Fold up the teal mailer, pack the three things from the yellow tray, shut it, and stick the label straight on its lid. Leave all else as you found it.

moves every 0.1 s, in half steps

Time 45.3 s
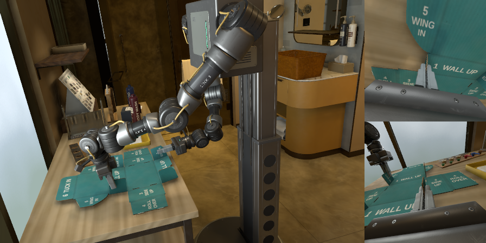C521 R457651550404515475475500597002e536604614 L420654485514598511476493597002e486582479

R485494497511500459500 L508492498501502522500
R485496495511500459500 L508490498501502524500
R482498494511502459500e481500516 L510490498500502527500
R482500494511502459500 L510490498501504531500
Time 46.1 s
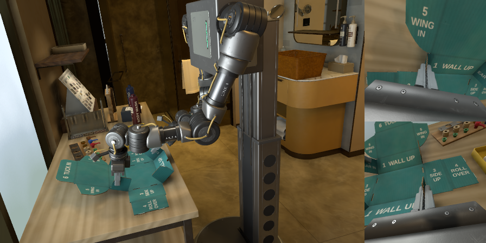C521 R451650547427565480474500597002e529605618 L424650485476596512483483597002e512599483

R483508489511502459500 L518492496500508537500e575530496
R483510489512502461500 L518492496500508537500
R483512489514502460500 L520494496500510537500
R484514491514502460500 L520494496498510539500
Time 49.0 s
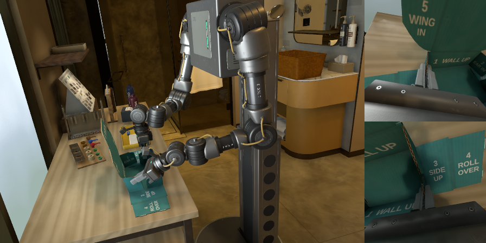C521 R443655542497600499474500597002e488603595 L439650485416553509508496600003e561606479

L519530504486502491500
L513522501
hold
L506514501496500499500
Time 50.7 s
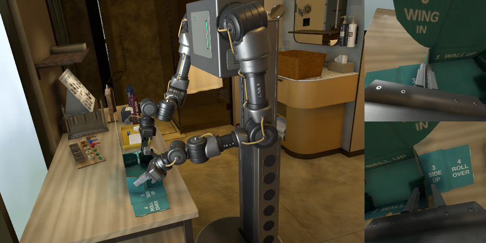C521 R442646543473596494475499597030e484602607 L441652485419558506508501600003e562606481

R489454507488500538500
R484460518490500537500
R472474547492500530500e434450580
R459488575495500524500e500474590 L502510500
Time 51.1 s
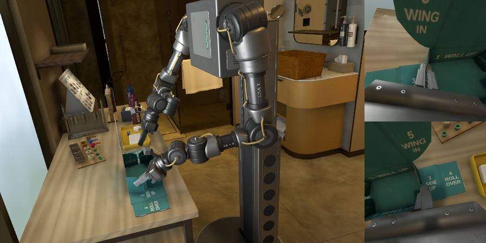C521 R437639549452587488475499597000e467592621 L441652485419558506508501600003e562606481

R455500592498502517500e583516598
R452504599498502517500e634528595
R453516594499502515500e651528581
R458528587501500512500
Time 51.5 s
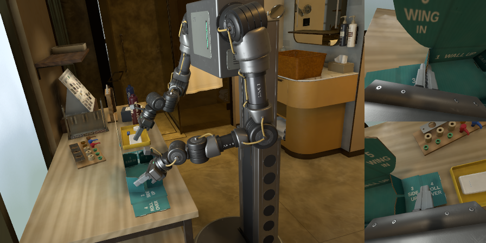C521 R429640567443581488477498597000e488596639 L441652485419558506508501600003e562606481

R464544578
R469564574500500502500
R477572564502500498500
R486560546501500496500
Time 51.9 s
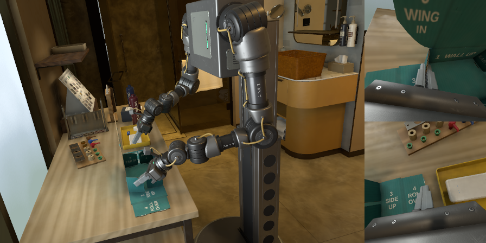C521 R423652580442581489476497597000e502596646 L441652485419558506508501600003e562606481

R490538527
R494520511
R497508505
hold
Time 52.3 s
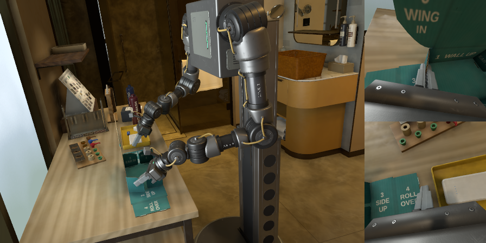C521 R422656583443581489476497597000e503595647 L441652485419558506508501600003e562606481

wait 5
R498502498
hold
hold
hold
R495512497500498498500
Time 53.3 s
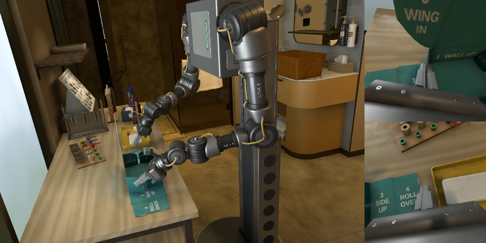C521 R422656582443581489476497597000e503596647 L441652485419558506508501600003e562606481

R491526496
R491532498502498498500
R498530498
R503518493
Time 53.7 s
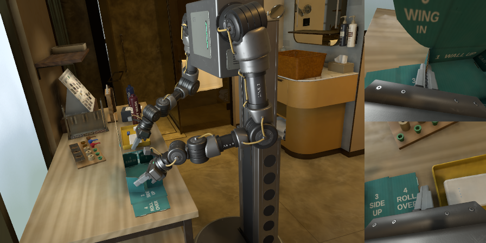C521 R421661582444582488475497597000e502597644 L441652485419558506508501600003e562606481

R503508487
R504504483
R506504480
R505504485
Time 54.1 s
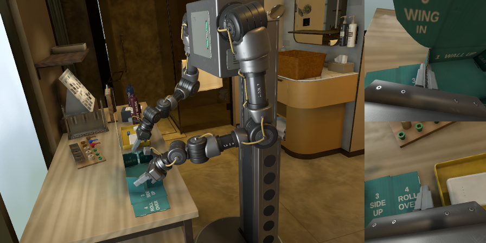C521 R422661580444582489476496597000e502597643 L441652485419558506508501600003e562606481

hold
R500504492498498498500
hold
hold
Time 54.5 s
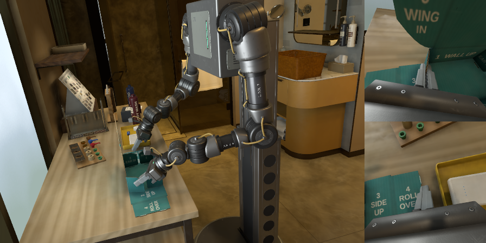C521 R422662580444582489475496597000e502597643 L441652485419558506508501600003e562606481

hold
R500488492496496499500
R502474489493496497500
R503460485493496497500
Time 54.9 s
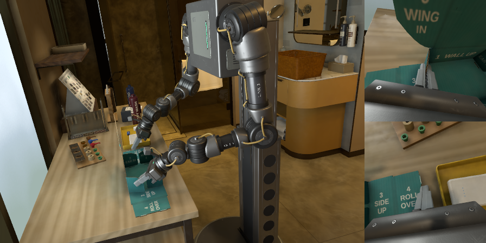C521 R422659580445582487474498597000e502597644 L441652485419558506508501600003e562606481

R506456480
R507458474e495498503
R508462470498498500500
R509468467
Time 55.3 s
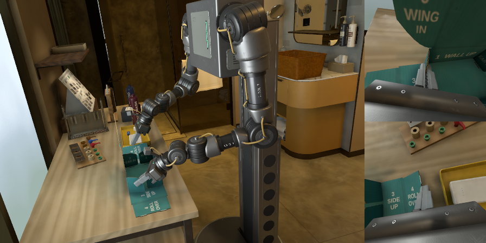C521 R423651576445582486474499596000e501596644 L441652485419558506508501600003e562606481

R508474472
R502484491
R495496515
R491516533
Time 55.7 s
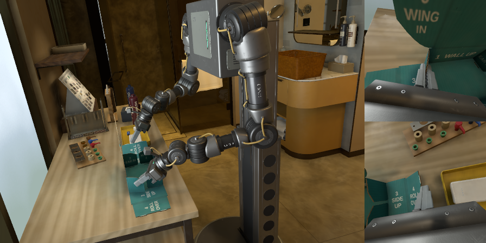C521 R423648576445582485473500596000e501597644 L441652485419558506508501600003e562606481

R490536537
R492550528498498498500
R496556517496498499500
R497548507496498499500
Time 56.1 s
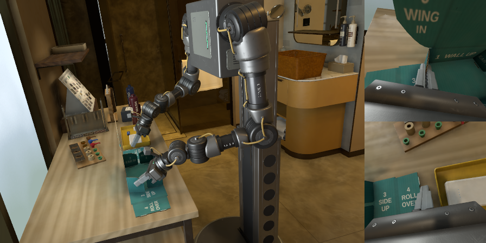C521 R421657581446582483472502596000e503596646 L441652485419558506508501600003e562606481

R500538498496498499500
R501520487496496499500
R504508481
R503500485
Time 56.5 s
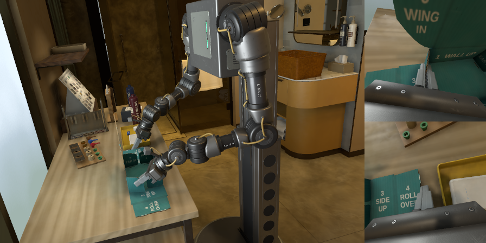C521 R422661579446582480471504596000e503597645 L441652485419558506508501600003e562606481

hold
hold
R502484489489492496500
R502466481478484495500
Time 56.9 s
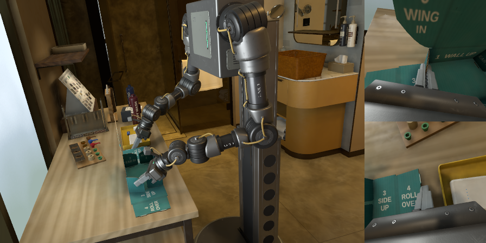C521 R422659579448582476468508595000e503597645 L441652485419558505508501600003e562606481

R506454470472478492500
R511456457469478490500
R517464439475482491500
R522474423484486493500
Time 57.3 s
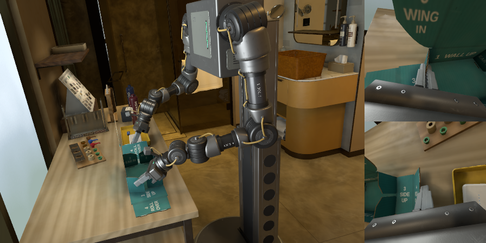C521 R424651570456578456458525587000e500594648 L441652485419558505508501600003e562606481

R522466423498496498500
R518452433509504504520
R515442439516512509500e504522452
R511440448520516514540e502520454
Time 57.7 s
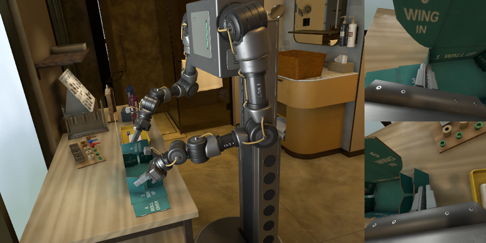C521 R427642558452579463461518590014e500598641 L441652485419558505508501600003e562606481

R509450457517516513540e485510470
R508466470513512512529e461496490
R503476477510510510500e430482499
R505484485508508508530e407476494
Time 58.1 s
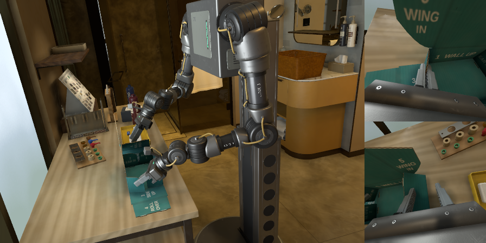C521 R429635552443578474467508594057e493598637 L441652485419558506508501600003e562606481

R505488487508508507500e399474479
R506492489507506505500e397472468
R506490482507506503500e383462444
R505492487507506503500e365448426
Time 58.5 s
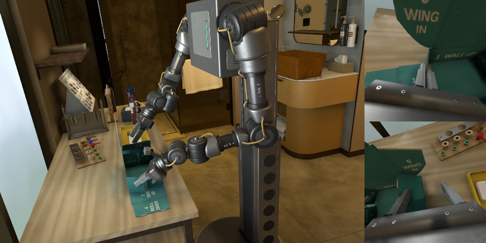C521 R430633549440577479471503596080e473592632 L441652485419558506508501600003e562606481

R506492480e353426418
R503498485504502501520e363408426
R500504484504504501500e404430446
R502510481e464478469
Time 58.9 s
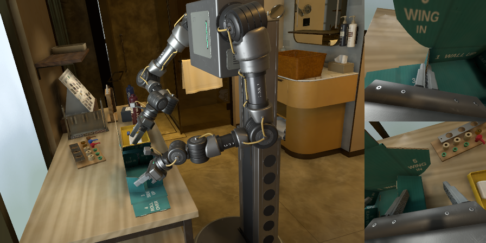C521 R431633547438576482473500596095e449578618 L441652485419558506508501600003e562606481

R510520469503500495500e541538499
R510530469502500491500e595580522
R507536476503500487500e623590526
R504538483505500487470e618578513
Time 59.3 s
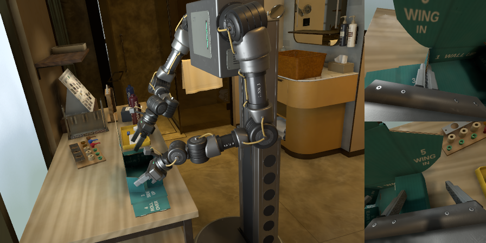C521 R432638541443580484473500596100e462589619 L441652485419558506508501600003e562606481

R503542485505498485500e616568497
R503548487505498485460e617560484
R503550493505500485460e604548479
R502544500503500487460
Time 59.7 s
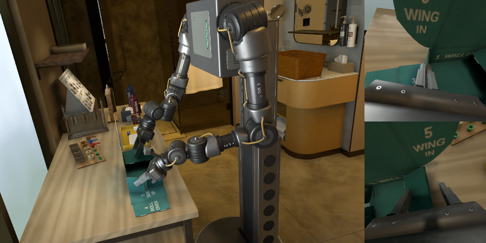C521 R433647539451586486473500596063e483600617 L441652485419558506508501600003e562606481

R500536500504500489470
R497532503504500491460
R490536510506500490465
R487530505505500493500
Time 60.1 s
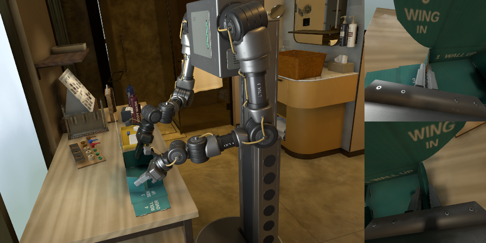C521 R433651539457589487473501596015e493604612 L442652486419558506508501600003e562606481

R488528503505500493500
R489532496
R489536496501500496500
R489538498
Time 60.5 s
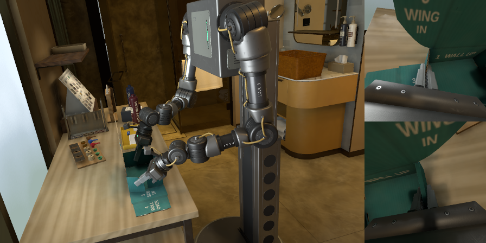C521 R432655539460591488473500596010e496605609 L442652485419558506508501600003e562606481

R491540498502500498497
R494540499502500500500
R496540499
R498540500
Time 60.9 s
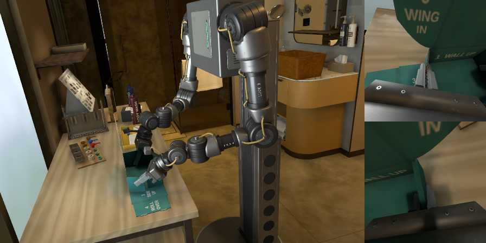C521 R431660539459591488472500596009e498605607 L442652485419558506508501600003e562606481

R498534500
hold
hold
R498528500
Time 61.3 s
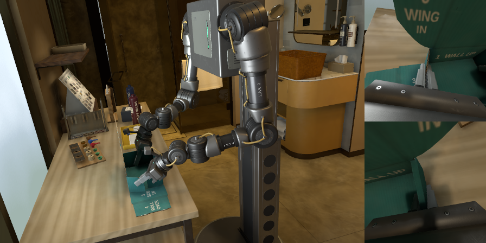C521 R431660539460591489473500596010e499605606 L442652485419558506508501600003e562606481

hold
hold
R498520498 L499508496497500503537
R498516498 L499506496
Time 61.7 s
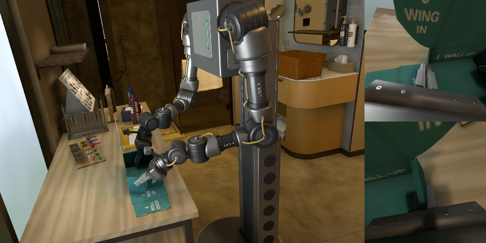C521 R431661539461591489473500596009e499605606 L442652485419558506508501600009e562606481

R498510498 L499504496
R498508498 L499504496
R498506498 L499502496e505500476
Le501500451
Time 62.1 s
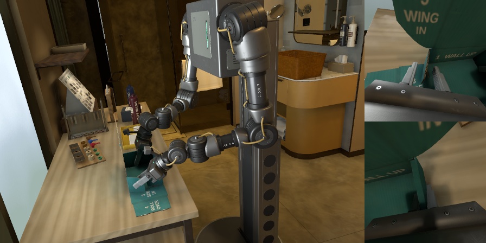C521 R431661539461591489473500596009e499606606 L441652485419558505507502600040e562606481

Le497500433
L500504498498502502505e493498432
L503504497499496496500e493498459
L510508498501484485500e493500506
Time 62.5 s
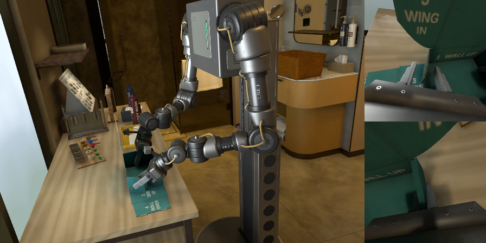C521 R431661539461591489473500596009e499606606 L442652485420560503506502600045e561606470

L514508499503474477500
L515506503504470472500
R498506498 L515506505504468472500
L515506505504468472500
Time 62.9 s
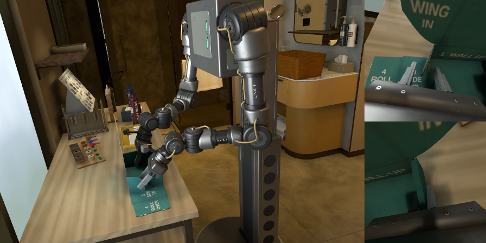C521 R431661539461591489473500596009e499606606 L445653486432573491486500599045e559607480

L512506516505472474500
L503504534503478479500
L495504550503486485500
L487502554
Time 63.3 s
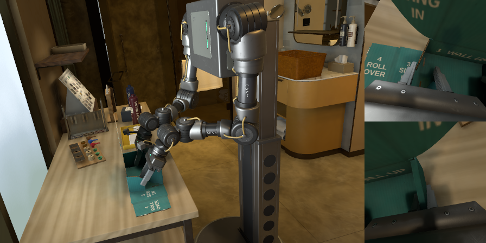C521 R431661539461591489473500596009e499606606 L446654492443581484474500596045e551606491

L492492530
L503478497
L517454467498500502500
L529432455499500504460
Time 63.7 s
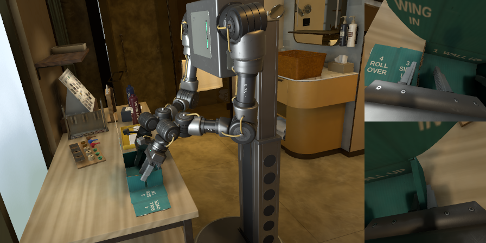C521 R431661539461591489473500596009e499606606 L447648492443580484473500596045e549606493

L533430437497498505460
L530452415497498503460
L528480395e536506422
L526494386498498500471e546502410
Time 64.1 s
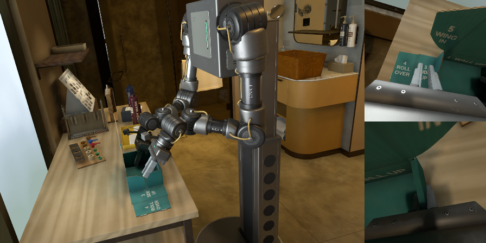C521 R431661539461591489473500596009e499606606 L453640475441579482473502596008e555607483

L523510384498498498500
L520526389498498498500
L519550402499498496500
L518570416501498494500
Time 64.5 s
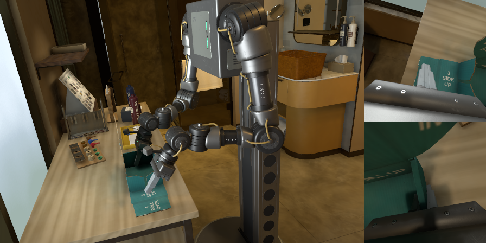C521 R431661539461591489473500596009e499606606 L457646455443580480471503596000e564606470

L515570437503500493500
L511556457
L505534478
L502518489500500498500
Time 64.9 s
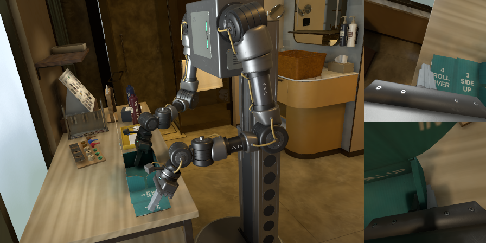C521 R431661539461591489473500596009e499606606 L459655447445582481471503596000e566605468

hold
L498502498
hold
hold
L500502500
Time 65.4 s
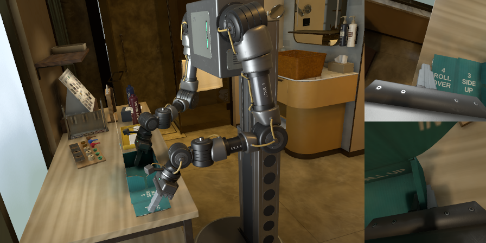C521 R431661539461591489473500596009e499606606 L459656447446582481471503596000e566605468

L501512504
L504526509500498500500
L504532509
L501532506
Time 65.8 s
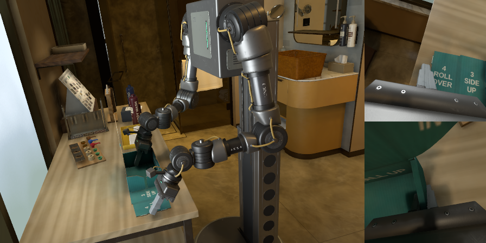C521 R431661539461591489473500596009e499606606 L460660448446582480470503595000e566605469

L497518507
L494508511
L493504516
L494502518
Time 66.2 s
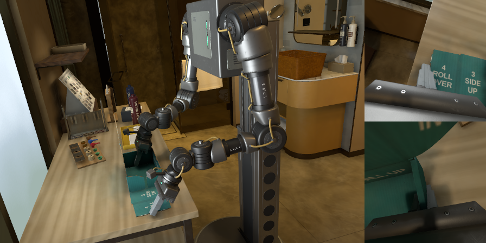C521 R431661539461591489473500596009e499606606 L460662449446582480470504595000e565606470

hold
hold
L495502507
hold
hold
